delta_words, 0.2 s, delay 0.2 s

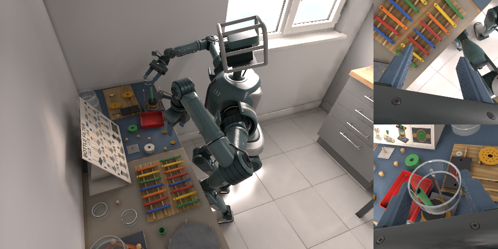R -217 770 1204, -59 52 -61, -72 0 70, 63. L -32 637 647, -13 99 11, 64 0 77, 59. Base. Camera 979, 1 69 72, 100 -2 0

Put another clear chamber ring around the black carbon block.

R right 14 down 8 near 30 tipaway 0 close 5 L close 1 B500500500
